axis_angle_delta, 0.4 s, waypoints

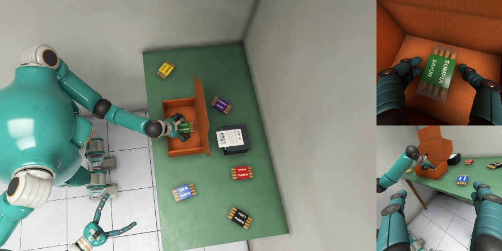R 261 -333 958, 76 61 -24, 59 -79 -17, 126, tips 0 -75 146, 12 74 147, -12 74 147. L 571 16 824, 60 23 -76, 24 -97 -10, 73, tips 0 47 145, 12 -43 147, -12 -43 147. Base. Camera 450 -438 2116, 10 33 -94, 99 -16 5

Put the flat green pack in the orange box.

right position: 4.1 -0.3 -1.9; gripper: 10.7; thumb: 0.0 1.3 0.0; index: 0.0 -1.4 0.0; middle: 0.0 -1.4 0.0
left position: -0.5 0.0 3.3; rotation: 0.37 -0.93 -0.01 0.4; gripper: 7.1; thumb: 0.0 -0.2 0.0; index: 0.0 0.0 0.0; middle: 0.0 0.0 0.0
base: 0.1 0.0 0.0
